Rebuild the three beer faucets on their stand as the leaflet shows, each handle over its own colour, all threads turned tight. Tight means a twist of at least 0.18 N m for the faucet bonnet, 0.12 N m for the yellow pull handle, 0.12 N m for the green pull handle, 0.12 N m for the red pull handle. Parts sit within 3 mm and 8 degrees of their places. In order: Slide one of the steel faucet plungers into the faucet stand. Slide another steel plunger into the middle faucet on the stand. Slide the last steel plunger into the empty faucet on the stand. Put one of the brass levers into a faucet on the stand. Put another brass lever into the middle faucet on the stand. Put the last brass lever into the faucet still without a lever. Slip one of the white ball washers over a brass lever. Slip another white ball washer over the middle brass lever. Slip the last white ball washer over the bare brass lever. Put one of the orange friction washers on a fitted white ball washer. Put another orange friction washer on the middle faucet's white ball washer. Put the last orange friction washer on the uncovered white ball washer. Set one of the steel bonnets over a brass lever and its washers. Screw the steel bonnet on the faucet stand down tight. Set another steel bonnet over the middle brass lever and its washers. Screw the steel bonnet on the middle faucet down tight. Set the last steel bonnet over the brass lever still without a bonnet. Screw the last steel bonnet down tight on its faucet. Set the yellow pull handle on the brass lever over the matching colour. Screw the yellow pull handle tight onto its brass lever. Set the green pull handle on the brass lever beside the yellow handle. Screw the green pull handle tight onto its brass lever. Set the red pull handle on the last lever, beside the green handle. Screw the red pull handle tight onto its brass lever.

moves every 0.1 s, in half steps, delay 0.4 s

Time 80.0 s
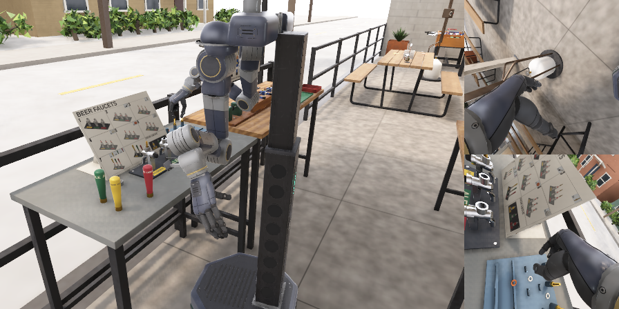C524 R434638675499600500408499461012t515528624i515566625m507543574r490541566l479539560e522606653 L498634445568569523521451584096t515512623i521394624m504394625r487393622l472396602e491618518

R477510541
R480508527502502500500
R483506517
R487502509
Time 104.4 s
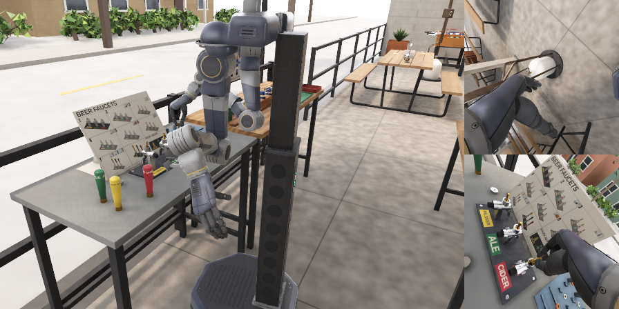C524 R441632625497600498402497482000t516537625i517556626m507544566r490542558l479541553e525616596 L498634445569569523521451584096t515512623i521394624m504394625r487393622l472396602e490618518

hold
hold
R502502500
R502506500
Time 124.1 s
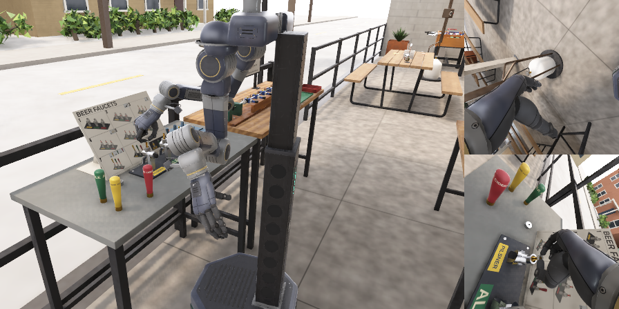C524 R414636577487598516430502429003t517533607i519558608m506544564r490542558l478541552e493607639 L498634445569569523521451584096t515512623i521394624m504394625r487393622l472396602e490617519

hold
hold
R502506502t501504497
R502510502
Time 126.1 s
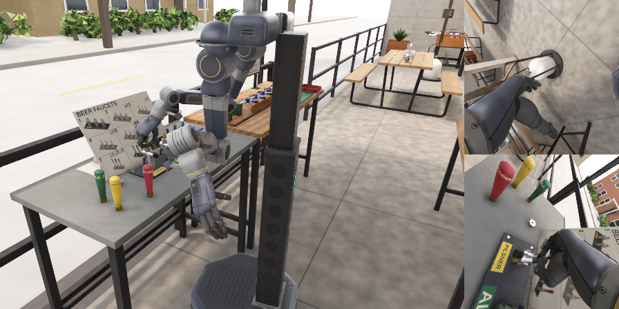C524 R415642577487598516430502429000t518537606i519553607m506544566r490542559l479541554e495608638 L498634444569569523521450584096t515512623i521394624m504394625r487393622l472396602e490617519

Rt500494500i499508501m500500501r500500501
Rt500493502i499510501m500501504r500498503l500499502
Rt500497501i499507501m500500506r500499505l500500503
Rm500500506r500499505l500500503
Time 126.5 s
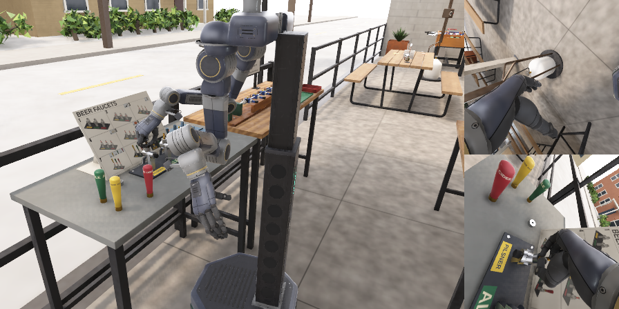C524 R415642577487598516430502429000t518535606i519555606m506544565r490542559l479541554e495608638 L497634445569569523521450584096t515512623i521394624m504394625r487393622l472396602e490617519

Rm500500506r500501503l500500503
Rm499500507r500500502
Rm499500507
Rm499501508r500499501
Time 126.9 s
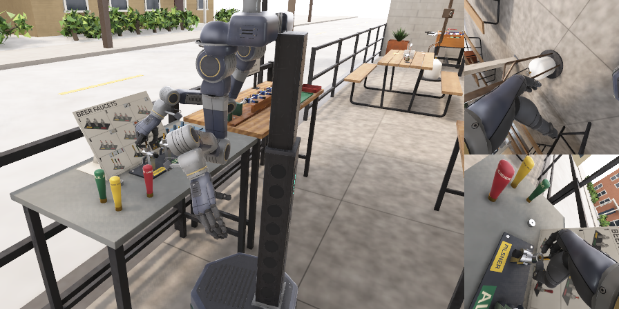C524 R414641577486598516430502429011t518529607i518565607m507544568r490540563l478540556e495608638 L498634445568569523521451584096t515512623i521394624m504394625r487393622l472396602e490617519

Rm500501509l501499501
hold
Rm500501508
Rm500502507
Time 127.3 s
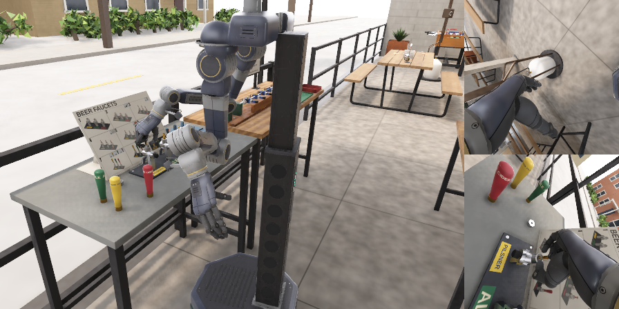C524 R414641577486598516430502429010t518529606i518565607m506543572r490540565l478540558e495608638 L498634445569569523521451584096t515512623i521394624m504394625r487393622l472396602e490617519

hold
R502506502
R502502502502498498500
R502502500502492500500m500502505
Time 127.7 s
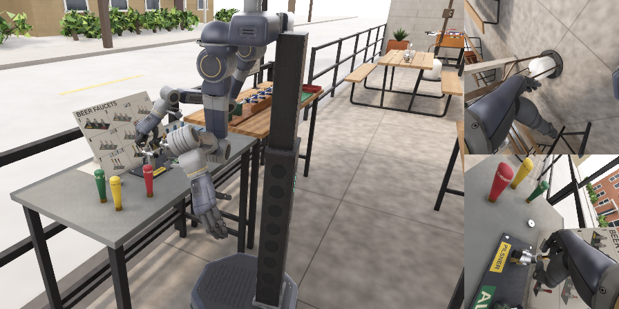C524 R415640577486598516430501429010t518529606i518565607m506542575r490540566l479539559e495608638 L498634445568569523521451584096t515512623i521394624m504394625r487393622l472396602e490617519

R504504500504484504500
R506504500504478506500
R508504499506474506500
R506504498506472506500m499501502
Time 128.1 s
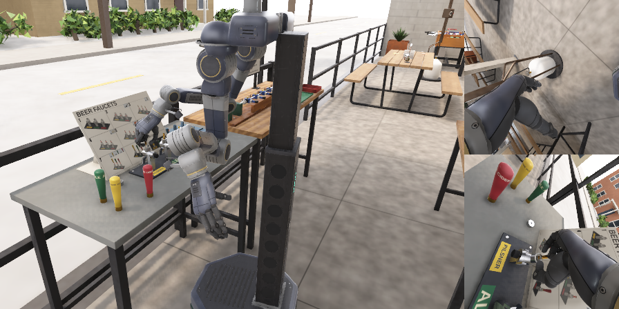C524 R414640577486598517431502428010t518529606i518565607m506543578r490540566l479539559e494608638 L498634445568569523521451584096t515512623i521394624m504394625r487393622l472396602e490617519

R506504500506470506500e497490520
R506504500505472508500m499500501
R506506500505474508500
R506504500504484504500m500501500
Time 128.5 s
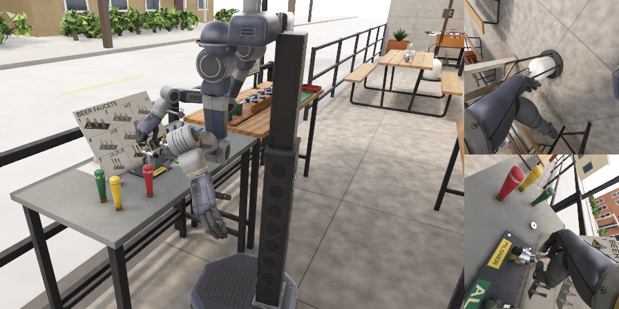C524 R415640577478596517444502417010t518529606i518565607m507544578r490540566l479539559e495607641 L498634445569569523521451584096t515512623i521394624m504394625r487393622l472396602e490617519

R504504500m500500499
hold
Rm500500499
Rm500500499
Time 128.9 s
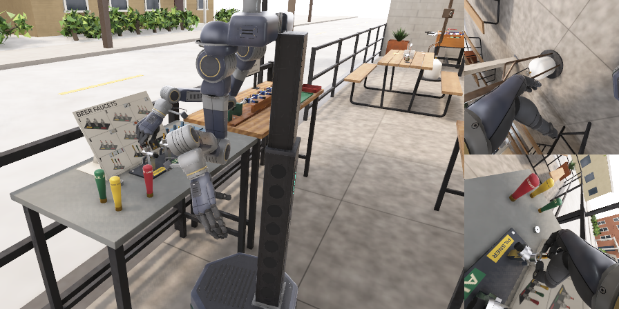C524 R415640577469594516461502408010t518529606i518565607m506544578r490540566l479539559e495606644 L497634445569569523521451584096t515512623i521394624m504394625r487393622l472396602e490617519

Rm501500499
hold
Rm500500499
hold
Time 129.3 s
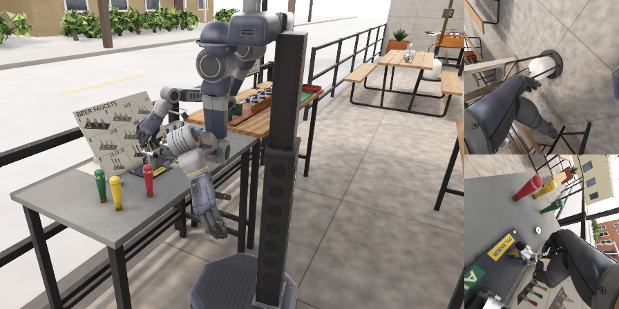C524 R415640577469594516462503408010t518529606i518565607m506544575r490540566l479539559e495606644 L498634445569569523521451584096t515512623i521394624m504394625r487393622l472396602e490617519

R504500500500500504500
R504500500503500512500
R504500500507500520500m500499501
R504500498508500527500
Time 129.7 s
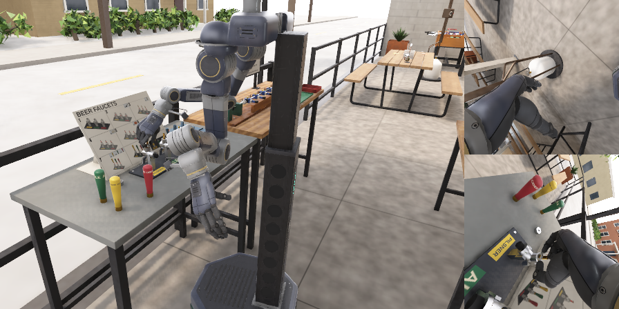C524 R415640577469594516462503408010t518529606i518565607m506544574r490540566l479539559e495606644 L498634445569569523521451584096t515512623i521394624m504394625r487393622l472396602e490617519

R504502498510502529500
R504502498508502525500
R504502498507500518500
R502500500503500510500m500501501
